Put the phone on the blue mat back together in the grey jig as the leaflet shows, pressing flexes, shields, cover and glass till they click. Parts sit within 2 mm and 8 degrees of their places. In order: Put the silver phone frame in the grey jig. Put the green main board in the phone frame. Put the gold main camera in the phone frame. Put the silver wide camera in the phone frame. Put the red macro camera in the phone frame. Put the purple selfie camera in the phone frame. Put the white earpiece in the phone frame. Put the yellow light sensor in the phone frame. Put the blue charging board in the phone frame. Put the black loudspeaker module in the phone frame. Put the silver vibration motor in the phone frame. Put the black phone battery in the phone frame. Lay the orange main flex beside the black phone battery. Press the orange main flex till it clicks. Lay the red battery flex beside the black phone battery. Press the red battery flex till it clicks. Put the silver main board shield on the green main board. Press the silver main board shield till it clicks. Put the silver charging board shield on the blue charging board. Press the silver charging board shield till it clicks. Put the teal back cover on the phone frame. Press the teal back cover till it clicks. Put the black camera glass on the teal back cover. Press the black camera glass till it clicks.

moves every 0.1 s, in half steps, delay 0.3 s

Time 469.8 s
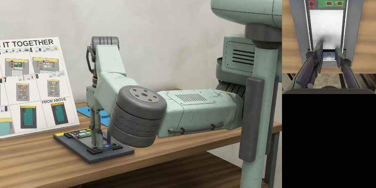C515 R476612534500600499582500557028e498567449

hold
hold
R500500500500500500510
R500500500500500500505
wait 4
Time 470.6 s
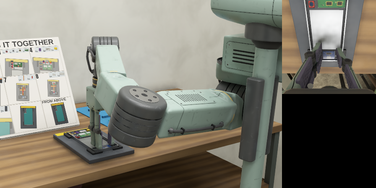C515 R476612534500600499582500557034e498567449

R494494505
R488488513500500500526
R475490529
R461494544
R449498554
R444498558
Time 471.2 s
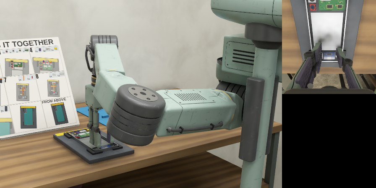C515 R474610535500600499582500557034e496566450

R449500557501500502500
R455500552
R461502544
R468504533
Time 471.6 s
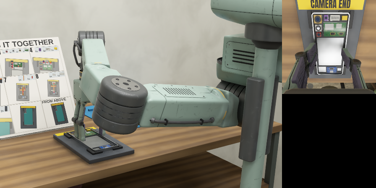C515 R464610546501600499582500557060e488565461

R478506524
R486506514
R492506506
R498506501
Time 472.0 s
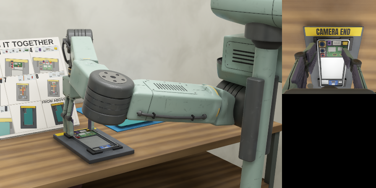C515 R456610555500600499582500557059e482564470

hold
R500504500
hold
R501502502
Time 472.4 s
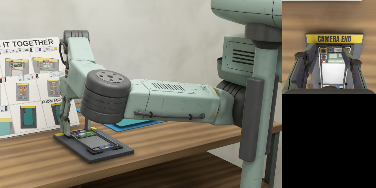C515 R454611557500600499582500557059e481565472

hold
R503502500
R501504502
R501506502
R500508500
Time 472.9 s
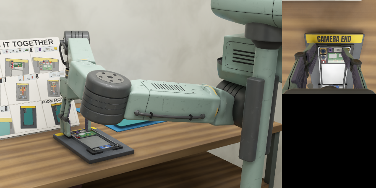C515 R454611557500600500582500557059e481565472

R500510500500500500500
hold
hold
R500498500
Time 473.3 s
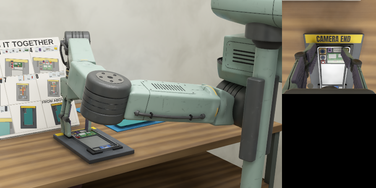C515 R454612557500600500582500557059e481565472

R501490502
R513486510
R526486518
R531492521
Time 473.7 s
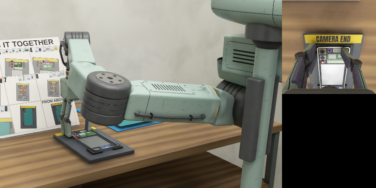C515 R455612557500600500582500557059e481565472

R530498519
R523500515
R515500511
R508500506
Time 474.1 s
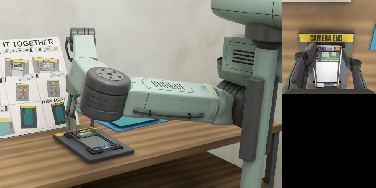C515 R459609560500600500582500557059e480563474

hold
hold
hold
hold
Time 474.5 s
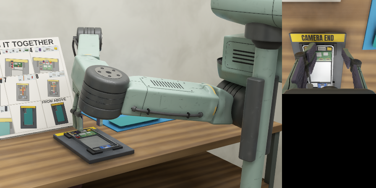C515 R462609563500600500582500557059e480563476

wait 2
R501488502
R506474508
R520472527500496500500
R536478548500490500468
R551486569500486500500
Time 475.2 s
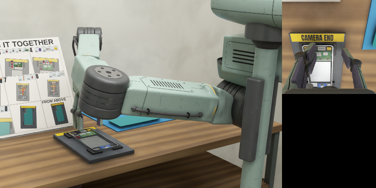C515 R463609563500600500582500557059e480563476

R559490579500484500500
R563496583500484500500e485474575
R564498585502482499500e489474580
R565498586502482499500
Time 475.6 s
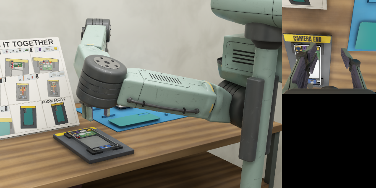C515 R469604572500600500578500562053e477558484

R563498583500482500500
R564500588500482500500
R565500586502484499500
R564500585502484499500
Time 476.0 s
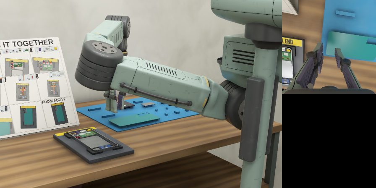C515 R483603590500600500570500571027e475553501

R564500585503482500500
R563500583501482502500
R563500583500484500500
R564500585502484499500
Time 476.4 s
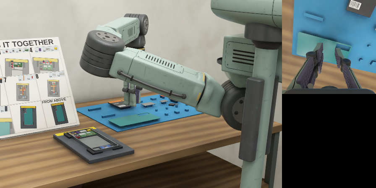C515 R496603608500600499560500580027e476550521

R564502585503482500500
R563504583503484500500
R560508580501484502500
R555512574500484500500
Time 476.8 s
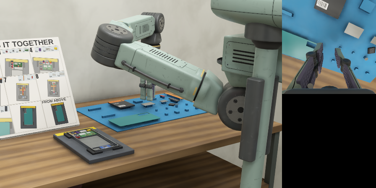C515 R510603626500600499550501587027e481548541

R547518565502486499500
R537524550503490500500
R527528535503492500500
R513526518
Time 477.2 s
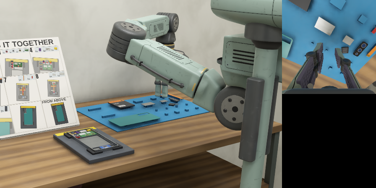C515 R522605643500600499539501592027e490549559

R504524507
hold
R500504500500500500500
hold
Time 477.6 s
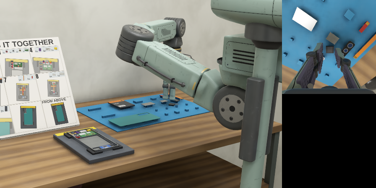C515 R528610651500600500533500594027e494552567

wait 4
R500508500
R500514500
R500518500
R500516500
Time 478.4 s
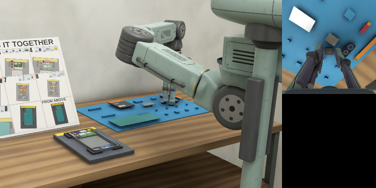C515 R528612651500600500533500594027e494553567

R500512500
R500508500
hold
hold
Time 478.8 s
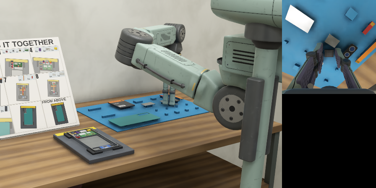C515 R528615651500600500533500594027e494554568

R500500500500500500490
R500500500500500500492
hold
R500500500500500500496
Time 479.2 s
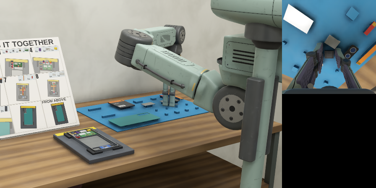C515 R528616651500600500533500594027e494555568

hold
hold
hold
hold
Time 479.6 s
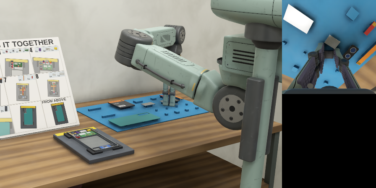C515 R528616651500600500533500594022e494555568

R500490500
R500480500
R500470500
R497466497500498500500
R488462476500494500500
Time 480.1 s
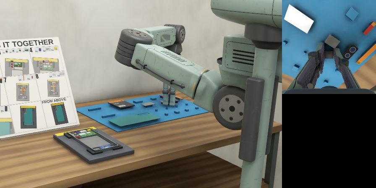C515 R528615651500600500533500594021e494554568

R477460451500490500500
R465468425500484500500
R456480408500480500500e456470411
R453490401499478498500e451492405
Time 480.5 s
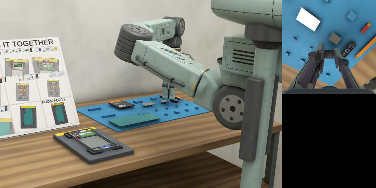C515 R527607648500600500530500595021e493551566

R454494400497478500500e451514405
R451498400497478500500e458516404
R451500400497478500500e467504397
R452500397499478498500
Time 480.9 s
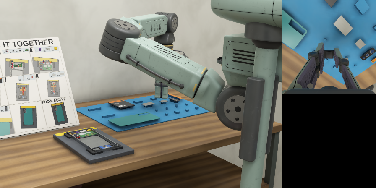C515 R518603629500600501516499599021e484546548

R453502398499478498500
R451502400497478500500
R451502400497478500500
R454500400497478500500
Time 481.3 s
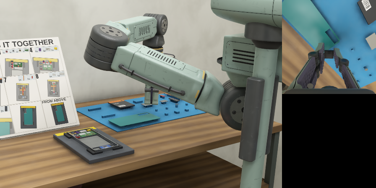C515 R508603608500600501501499600021e477548526

R453500398499478498500
R451500400499478498500
R453500401497480500500
R453500401498480501500
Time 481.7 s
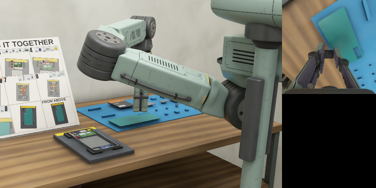C515 R498603587500600500485500599021e476548502

R453500401498478501500e543504396
R453500401500478500500e555494401
R453502401499478498500e557498407
R453504401497478500500
